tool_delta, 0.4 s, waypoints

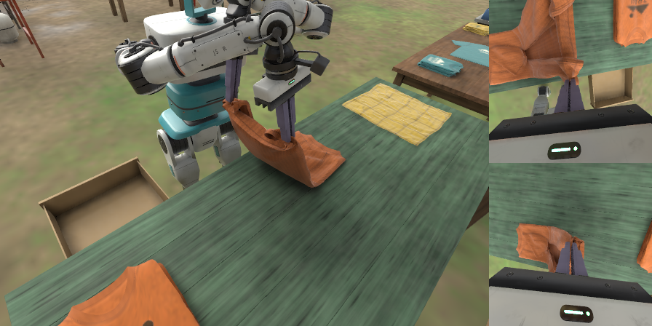R 125 396 498, 24 97 1, -72 19 -67, 5. L -22 395 664, -7 98 -20, -73 -18 -65, 3. Base. Camera 1544, 3 71 71, 100 -4 0

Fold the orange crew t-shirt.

R499493504501501500502 L500492501499500500497 B500500500
